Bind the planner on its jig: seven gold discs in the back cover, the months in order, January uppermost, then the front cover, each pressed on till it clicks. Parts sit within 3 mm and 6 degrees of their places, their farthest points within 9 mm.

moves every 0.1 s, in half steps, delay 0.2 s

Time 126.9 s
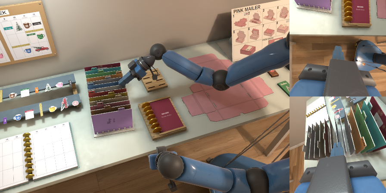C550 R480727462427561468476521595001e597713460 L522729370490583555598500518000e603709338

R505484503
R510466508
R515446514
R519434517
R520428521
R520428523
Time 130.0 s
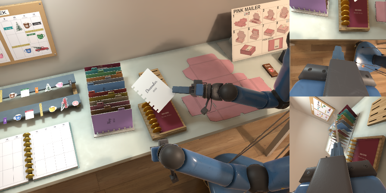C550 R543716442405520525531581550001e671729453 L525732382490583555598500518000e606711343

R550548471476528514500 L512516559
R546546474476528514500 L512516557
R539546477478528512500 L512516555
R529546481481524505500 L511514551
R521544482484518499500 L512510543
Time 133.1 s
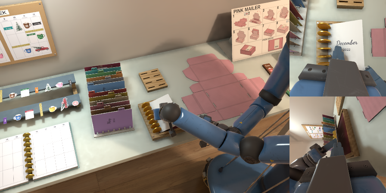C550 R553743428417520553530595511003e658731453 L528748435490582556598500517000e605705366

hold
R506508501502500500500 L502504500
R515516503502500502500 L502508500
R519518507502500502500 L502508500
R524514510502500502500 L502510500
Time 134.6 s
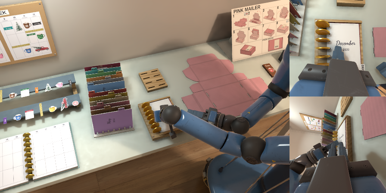C550 R558740434411522539536586535013e672728461 L529751435489582557598501518000e606705366

R446476518522472484500 L501450494
R446472518522472486500 L502428479
R446470516522472488500 L503444451
R442470514524472488500 L503468424
R438476515524472488500 L500488409
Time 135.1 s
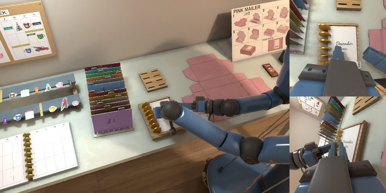C550 R543734439407530520536571560013e672729451 L529741432490582556598500517000e606706364

R436478515522470488500 L499496405
R436478515520468488500 L501498414
R438476515520468488500 L504498432
R439476513520468488500 L504498463
R439480513520468488500 L500500488
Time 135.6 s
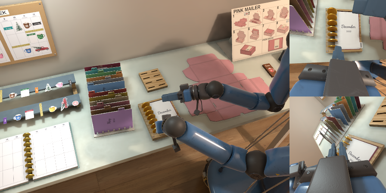C550 R526727444407538501523553582013e653732445 L529738408490582556598500518000e609712353

R439482513518468489500
R441482512518468489500
R447484511518468489500
R451486509519468491500
R455490508519470491500
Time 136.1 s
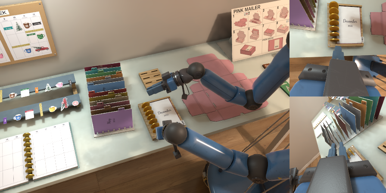C550 R509721447415549482501536593013e627729448 L529738405490582556598500517000e609712352

R460494505516474489500
R466498504513478492500
R472500501511482494500
R479504498506490497500
R487508494
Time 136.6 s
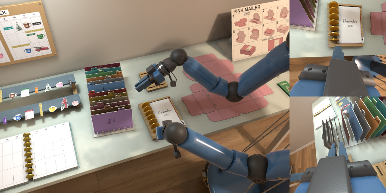C550 R498720449426559469479522595013e610722453 L529738405490582556598500517000e609712352

R495506497
hold
R500498500
hold
R498502498
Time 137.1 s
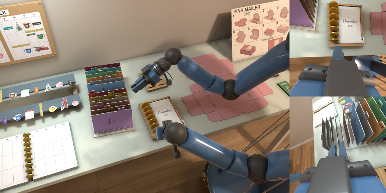C550 R495721448427560468476521595013e608721453 L529738405490582556598500517000e609712352

R487510494
R476520488
R469528485
R465530484502500500500
R467528484
R471522487500500500500
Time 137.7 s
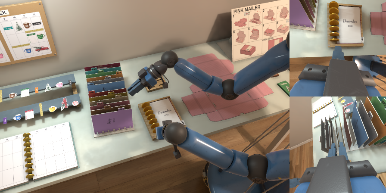C550 R490726446427561468476521595013e605720452 L529738405490582556598500517000e609712352

R484514493
hold
hold
R502498502500500500487
hold
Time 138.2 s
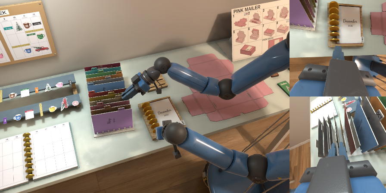C550 R485730443427561469476521595013e603719451 L529738405490582556598500517000e609712352

hold
hold
hold
hold
R503484504
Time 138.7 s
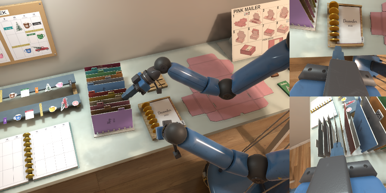C550 R485730443427561468476521595001e603719451 L529738405490582556598500517000e609712352

R508466509
R515446514
R519434517
R522428519
R522428521
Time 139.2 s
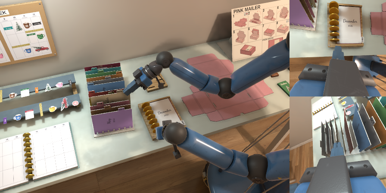C550 R488720446427561469476521595001e602718453 L529738405490582556598500517000e609712352

R520426521
R520426521
R522428519
R522428519
R525440514494508503500
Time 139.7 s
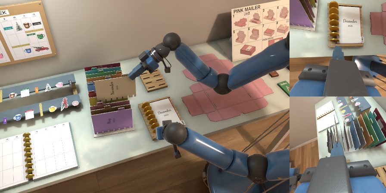C550 R493700452427561469476521595001e597714457 L529738405490582556598500517000e609712352

R530454509489516508500
R535472504486522511500
R538482497482524511500
R541492493480526514500
R545502490480528514500
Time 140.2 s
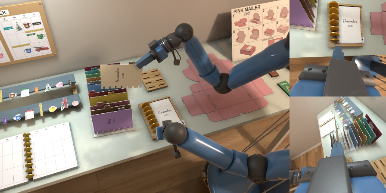C550 R502689454419553474489530595001e602717456 L529738405490582556598500517000e609712352

R548514485478530514500
R549520481478530514500
R551526481480530512500
R553534478480530512500
R555540476480530514500
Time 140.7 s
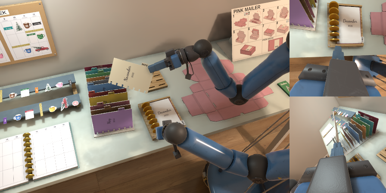C550 R515693450408538490511548587001e624728448 L529738405490582556598500517000e609712352

R557542476480528514500
R557544476480528512500
R557548476480530512500
R556550474480530514500
R554554474480530514500
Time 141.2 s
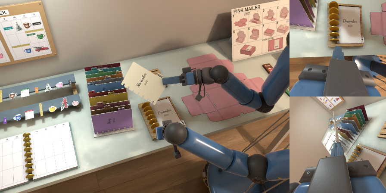C550 R531705443404527511527566571001e654732445 L529738405490582556598500517000e609712352

R553554476480528514500
R551554477478528514500
R549552477478530514500
R547550478478530514500
R543550480476528514500
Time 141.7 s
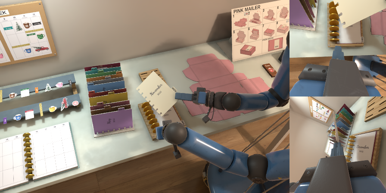C550 R545720436407519532534581548001e667730454 L529738405490582556598500517000e609712352

R539548481476528512500
R533544482476526512500
R528542485477522510500
R520540486479516508500
R512536488483512505500
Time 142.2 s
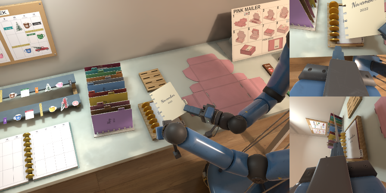C550 R556733431415518550532592521001e663730457 L529738405490582556598500517000e609712352

R505528493490506502500
R500520498
R498510498
hold
hold
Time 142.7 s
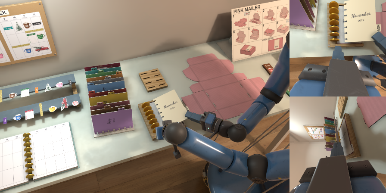C550 R557740429418520553531595511001e661731455 L529738405490582556598500517000e609712352

hold
R491510495 L503500526
R483520493 L502500557
R478518492 L502502579
R478512492 L501504589
R478506490 L501510587
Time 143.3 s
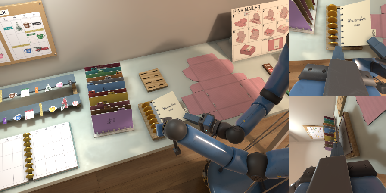C550 R554742428418520553531595511001e659731453 L530738413490582556598500517000e608711357

R483502493 L497516578
R491500495 L494526558
R498500498 L490530536
L493520516
hold
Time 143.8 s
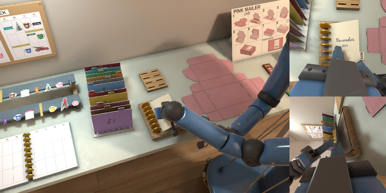C550 R550744426418520553531595511001e656732450 L529742432491582556598500517000e606706365

hold
hold
hold
L500512502
R500498500500500500512 L500522502
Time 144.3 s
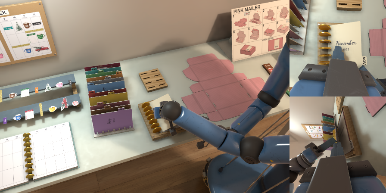C550 R550744426418520553531594511001e656732450 L528745434490582556598500517000e605705366

L500516502
hold
hold
hold
R500500500
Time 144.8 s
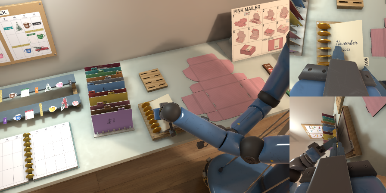C550 R550744426418520553531594511013e656732450 L528748434490582556598500517000e605705366

R502502500 L500502500
R509510503502500502500 L502506500
R517518507 L502510500
R528516511502500502500 L502514502
R537508514 L502516502
R539498515 L502522502
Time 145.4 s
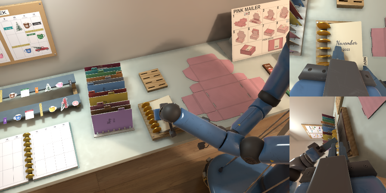C550 R553746427418519553530595512013e658731453 L528749435490582556598500517000e606705366

R537492516502498500500 L501522504
R524488518505494495500 L501528506
R506486523508488488500 L499534506
R489484530511482482500
R475484533513476480500 L499530506
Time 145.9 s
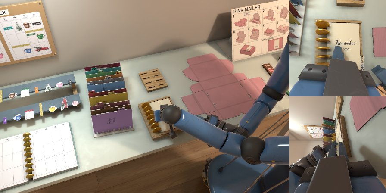C550 R562744431416519551531593517013e666729461 L529751434489582557598501518000e606705366

R462482535515474479500 L501510504
R454478537517474479500 L500482502
R450476537519474480500 L501450494
R450472537521474482500 L500428480
R446468538522474486500 L503444451
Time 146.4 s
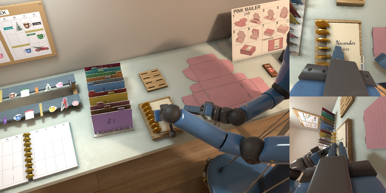C550 R553739441411530535543582537013e676728457 L529748435491582556598499517000e606705366

R440470541524474488500 L503468426
R432472542525474490500 L500486411
R428474543525472490500 L499496405
R428476543525470490500 L503498412
R430476543523468492500 L504498430
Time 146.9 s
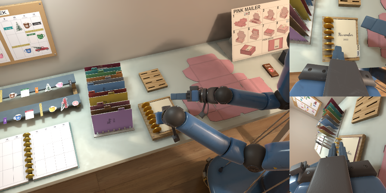C550 R537731452408535519539566564013e666731445 L529738417490582556598500518000e608710357

R430474541521468492500 L502498463
R430476541519468493500 L500500490
R430478541519466493500
R432480540519466491500
R436482538519468491500
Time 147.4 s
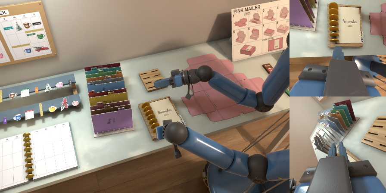C550 R517725464408540499521549585013e640731448 L530737405490582556598500517000e609712352

R440484537519468491500
R443488534516468489500
R445490532516468489500
R450492527518470489500
R457494522518472489500
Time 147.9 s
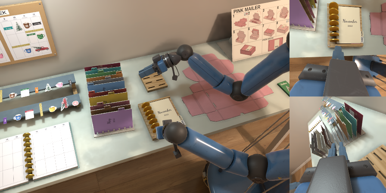C550 R500720474416550479496533594013e614723460 L530737405490582556598500517000e609712352

R464498516514474489500
R471500511511480492500
R480504503508490497500
R485508497
hold
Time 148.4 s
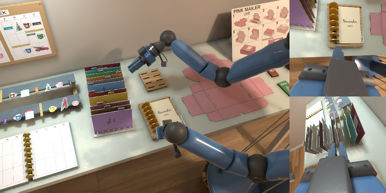C550 R489720479427560468476521595013e600713467 L530737405490582556598500517000e609712352

R498502498
hold
hold
R489510494
R476520488
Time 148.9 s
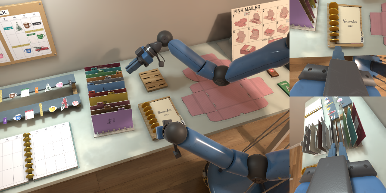C550 R488721478427561468476521595013e599713467 L530737405490582556598500517000e609712352

R467528486
R465532484 L500500498
R467528484
R473522486
R485512495
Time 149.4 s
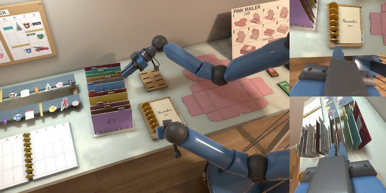C550 R480728475427561468476521595013e595710466 L529737405490582556598500517000e609712352

R496504499
hold
R502500500500500500487
hold
hold
hold
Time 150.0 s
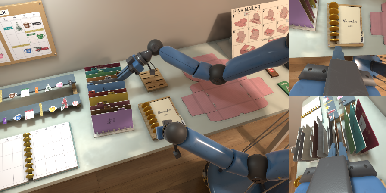C550 R477730474427561468476521595013e594709465 L530737405490582556598500517000e609712352

hold
R500498500
hold
hold
R505484503
R510466508
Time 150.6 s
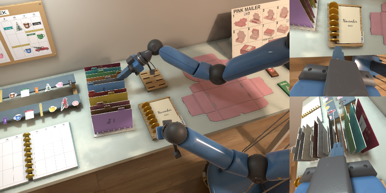C550 R477730474427561468476521595001e594709465 L530737405490582556598500517000e609712352

R515448514
R519434517
R522428521
R522426521
R520426521
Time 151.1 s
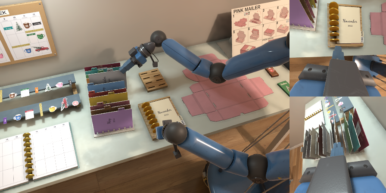C550 R481716478427561469476521595001e593708468 L530737405490582556598500517000e609712352

R520426521
R522428521
R522428519498502500500
R526442510494508503500
R530458497489514506500
